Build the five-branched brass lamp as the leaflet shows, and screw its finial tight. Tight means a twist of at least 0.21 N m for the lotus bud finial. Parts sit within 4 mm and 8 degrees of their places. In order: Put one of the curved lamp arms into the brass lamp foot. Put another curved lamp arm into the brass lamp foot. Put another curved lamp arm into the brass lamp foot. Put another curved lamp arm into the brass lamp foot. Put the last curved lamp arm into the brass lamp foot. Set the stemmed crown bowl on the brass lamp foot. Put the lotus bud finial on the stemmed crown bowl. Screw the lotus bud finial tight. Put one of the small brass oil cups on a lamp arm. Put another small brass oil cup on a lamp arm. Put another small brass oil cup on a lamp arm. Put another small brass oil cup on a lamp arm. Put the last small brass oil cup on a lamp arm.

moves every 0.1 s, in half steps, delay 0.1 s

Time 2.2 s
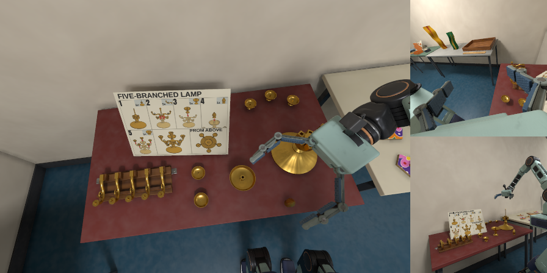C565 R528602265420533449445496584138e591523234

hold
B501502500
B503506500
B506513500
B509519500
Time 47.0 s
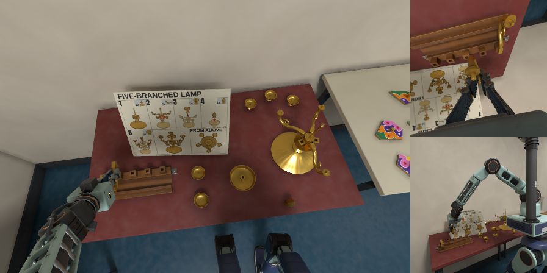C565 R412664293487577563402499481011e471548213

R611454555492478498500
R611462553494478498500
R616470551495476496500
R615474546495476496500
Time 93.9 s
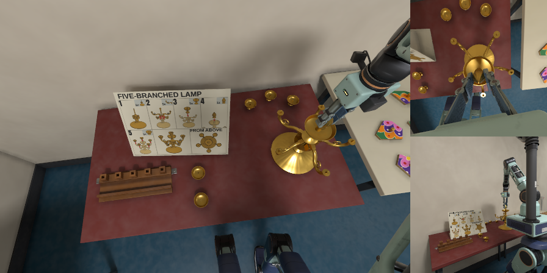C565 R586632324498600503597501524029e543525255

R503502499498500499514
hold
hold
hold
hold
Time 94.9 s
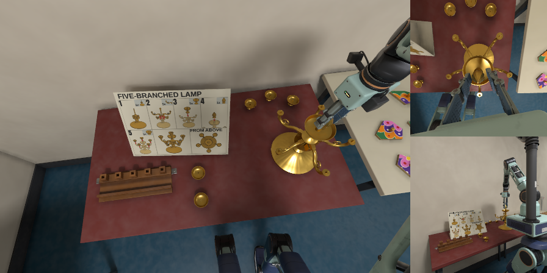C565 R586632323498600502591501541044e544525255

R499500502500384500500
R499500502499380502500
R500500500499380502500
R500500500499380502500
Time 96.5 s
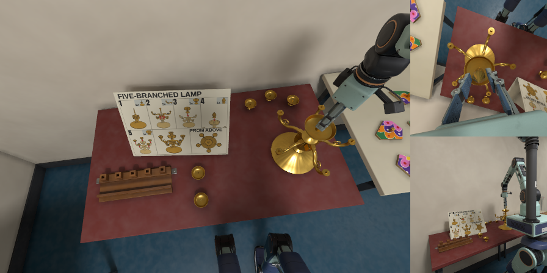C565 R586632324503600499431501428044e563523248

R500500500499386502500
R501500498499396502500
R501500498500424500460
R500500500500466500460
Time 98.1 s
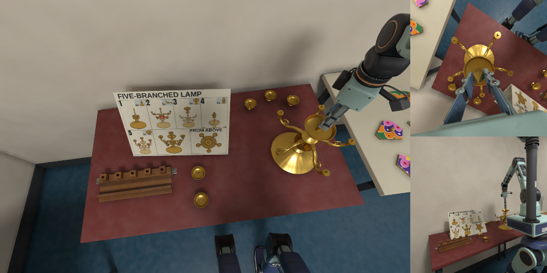C565 R586632323502600498423500437029e562523250

R499502502501622498500
R501502503501620498500
R501502503501620498500
R501502503501620498500
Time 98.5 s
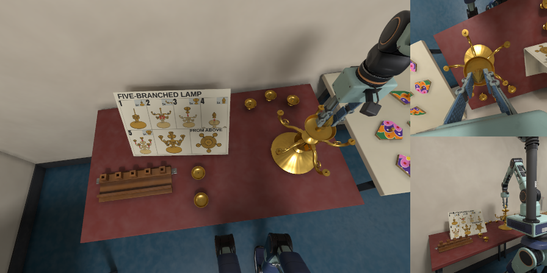C565 R586632323500600497401500510029e559524251

R501502503501620496500
R501502503501620496500
R501502503499620497500
R501502503499620497500
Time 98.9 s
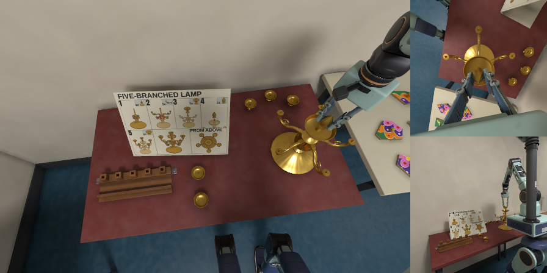C565 R586632323497600498446500584029e555524253

R502502501501620498500
R502502501501620498500
R502502501501620498500
R502502501501620498500
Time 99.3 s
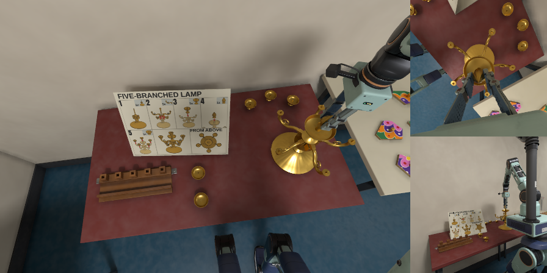C565 R586632323496600501543501590029e548524254

R502502501501614498500
R502502501501604498500
R502502501501574498500
R502502501501534498500
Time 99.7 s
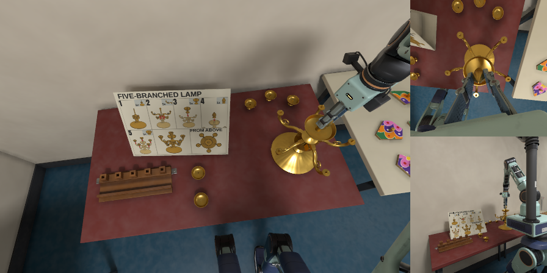C565 R586632323498600503592501539029e544525255

R502502501499510497500
hold
hold
R503502499501500498515
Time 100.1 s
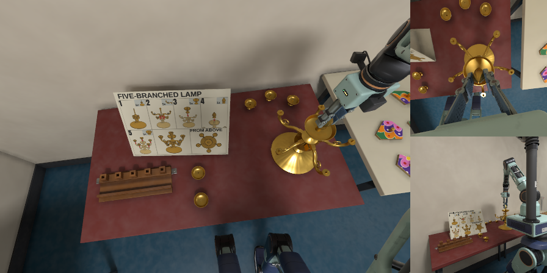C565 R586632324498600503597501524029e543525255

R503502499501500498514
hold
hold
R497498501500480500500
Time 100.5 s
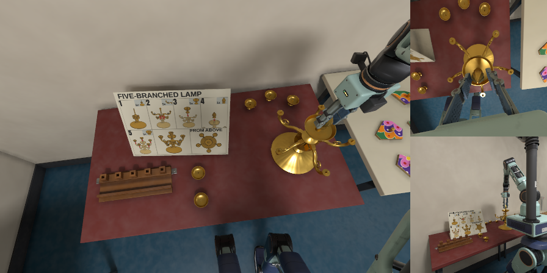C565 R586632323499600503597500524043e543525255

R499498502500446500500
R500498500500414500500
R500500500497394501500
R500500500497384501500
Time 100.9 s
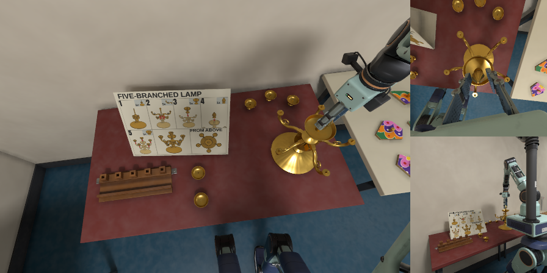C565 R586632323498600503582500557043e545524254

R499500502499382502500
R500500500500380500500
R500500500500378500500
R499500502499380502500
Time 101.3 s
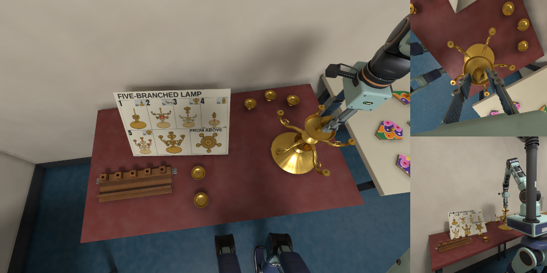C565 R586632323497600499509501600043e551524254

R499500502499382502500
R500500500500380500500
R500500500500380500500
R501500498499380502500
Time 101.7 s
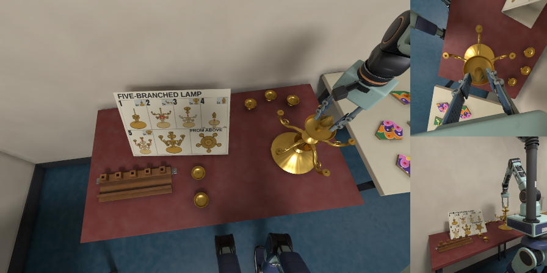C565 R586632324499600498427501569043e556524253

R500500500497382501500
R498500499500382500500
R498500499500380500500
R501500498500380500500
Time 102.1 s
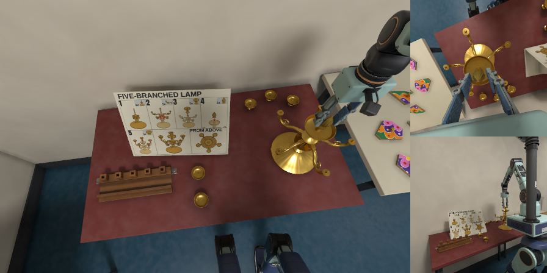C565 R586632324501600497401501486043e560524251

R500500500500380500500
R500500500500380500500
R500500500500380500500
R500500500498386499500
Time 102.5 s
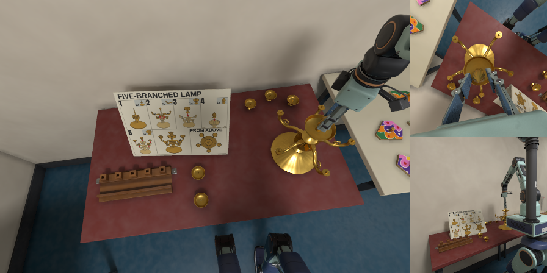C565 R586632323503600499449501414043e564523248

R500500500498396499500
R500500500500424500460
R500500500499466502460
R500500500500492500460
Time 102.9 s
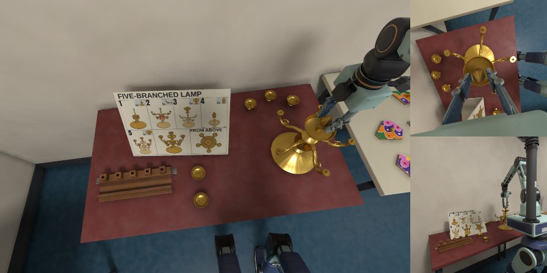C565 R586632323503600501521501402042e567523245

R500500500500500500466
hold
R499500502
R499502502500520500500
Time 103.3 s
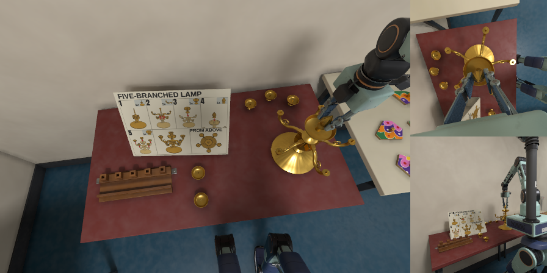C565 R586632323503600501524500403030e568523245

R499502502500554500500
R499502502500586500500
R499502502502608501500
R499502502503616499500
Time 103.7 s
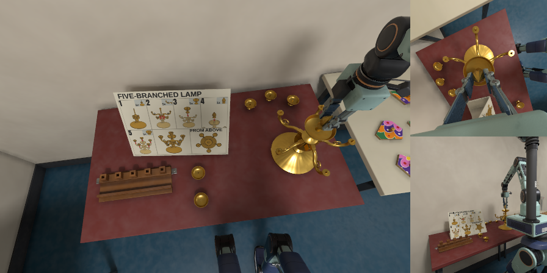C565 R586632323503600500488500401029e566523247

R499502502501620498500
R499502502501620498500
R499502502503620499500
R499502502503620499500
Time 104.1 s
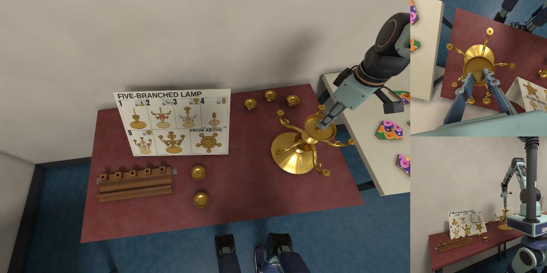C565 R586632323502600497416500446029e562523250

R499502502501620498500
R499502502501618498500
R499502502501618498500
R501502503501620498500
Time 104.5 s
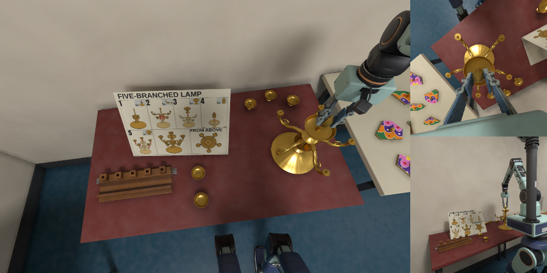C565 R586632323499600497405500532029e558524252

R501502503499620497500
R501502503499620497500
R501502503499620497500
R501502503499622497500
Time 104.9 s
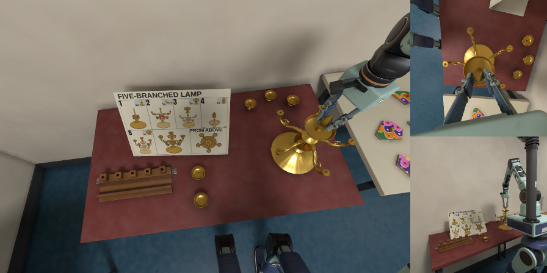C565 R586632323496600499465500594029e554524253

R501502503499620497500
R502502501499620497500
R502502501499622497500
R502502501500614500500
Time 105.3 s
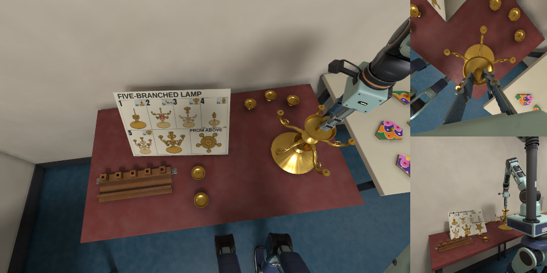C565 R586632323497600502553500585029e548524254

R502502501500604500500
R502502501500576500500
R502502501500538500500
hold
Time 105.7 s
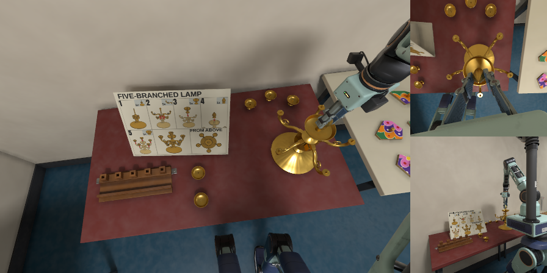C565 R586632323498600503596501529029e543525255

hold
R502502501500504500524
hold
hold
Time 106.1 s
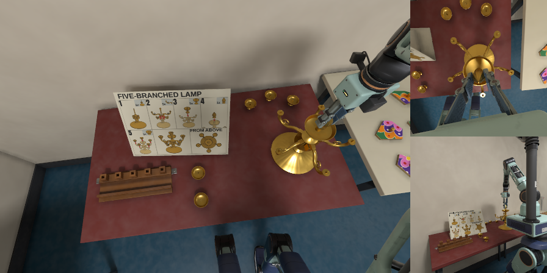C565 R586632323498600503597501525030e543525255

hold
hold
hold
R500498500
R500482500
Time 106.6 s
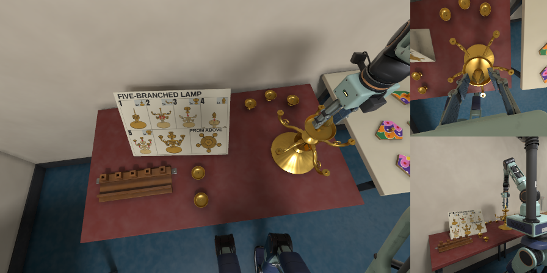C565 R586632324498600503597501524054e543525256

R500466500
R498452499
R499444504498496499500
R496440511494480498500
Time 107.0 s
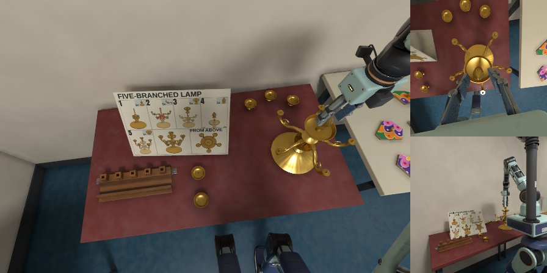C565 R586626324498600503597501524054e542523253

R495448524489464496500
R491468535483448493500
R487492542482438490500
R484510545483434488500
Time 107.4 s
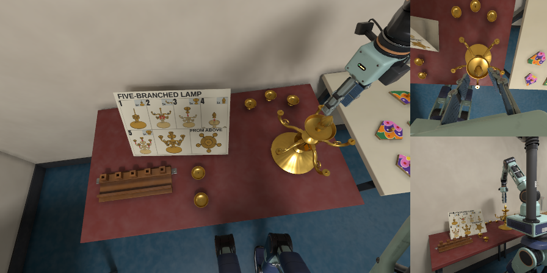C565 R585615328502600496588500547054e542525256

R485522548484432485500
R482536551484434483500
R478550556488434479522
R479568562492434479500
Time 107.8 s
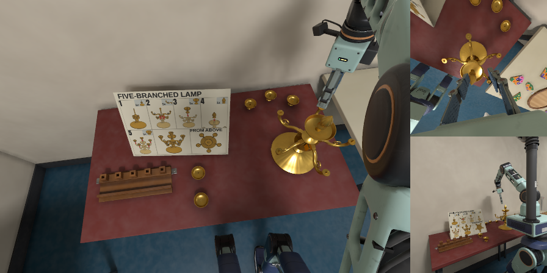C565 R581619338517598488555501584054e539534266

R475582566494434477500
R476592570496436478500
R475596574498434479500
R479594575503434478500
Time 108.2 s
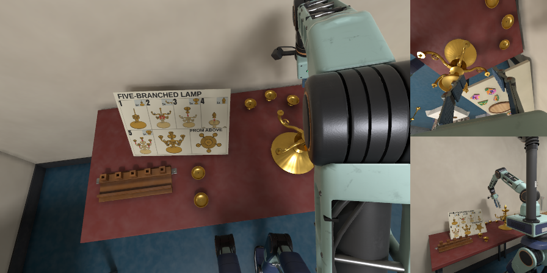C565 R576636352537593496509501600076e532543274

R479592575507432479500
R479588575510434482500
R481586574512434483500
R481586576513432485500
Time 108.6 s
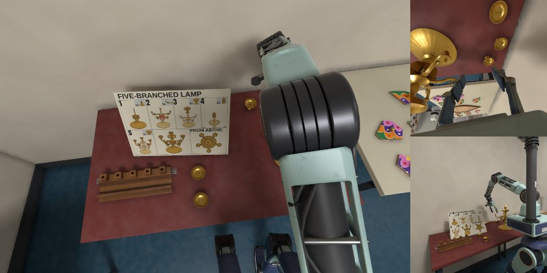C565 R571656368548586519461501592076e524553279

R481588574512432487500
R486584567514440490500
R490576560513450492500
R495556542510466495500
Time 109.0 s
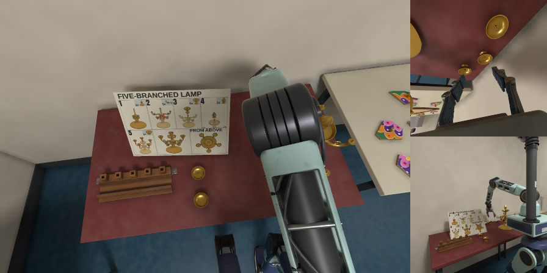C565 R567674384540578547423501564076e522565285

R500540527507480498500
R504522514506490502500
R505514506
hold
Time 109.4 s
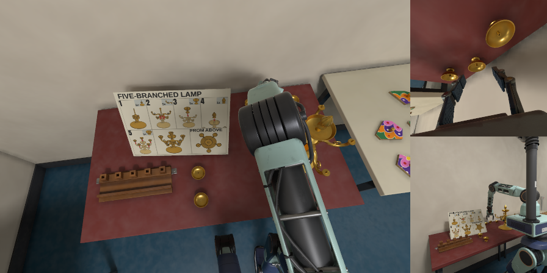C565 R566684391533575558413500549076e523574288

hold
hold
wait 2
R506514506
R511530512
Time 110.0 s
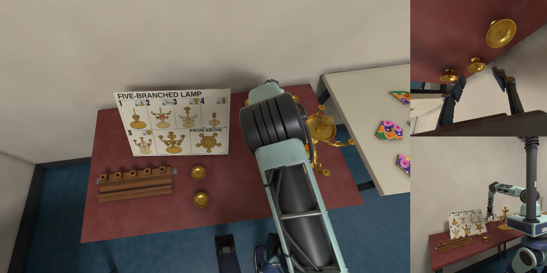C565 R567685391532574558413500549076e523574288

R512542514499500497500
R510540516
R505528510
R503514505
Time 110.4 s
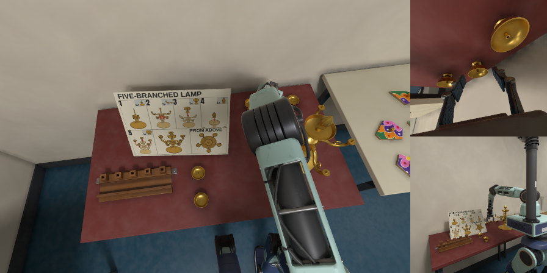C565 R569692394533574558413501549076e526582291

R501504503
hold
hold
R500500500500500500460
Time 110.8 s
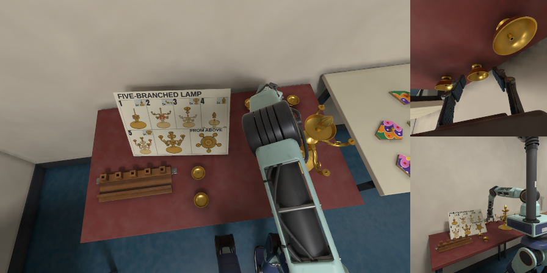C565 R569694395533574558413501549076e526584291

R500500500500500500460
R500500500500500500460
R500500500500500500460
R500500500500500500490
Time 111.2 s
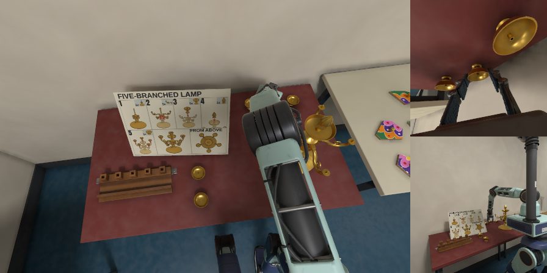C565 R569694395533574558413501549053e526584291

R500500500500500500490
R500500500500500500490
R500500500500500500490
R500500500500500500490
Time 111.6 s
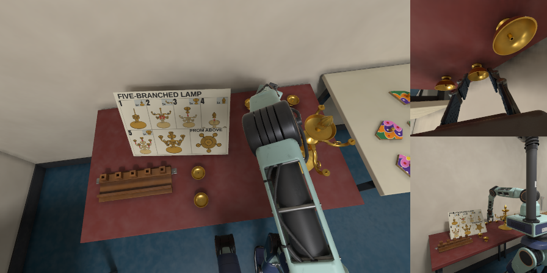C565 R569694395533574558413501549051e526584291

R500500500500500500490
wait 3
R501482498
R504458495499500502500
R514428490497496503500
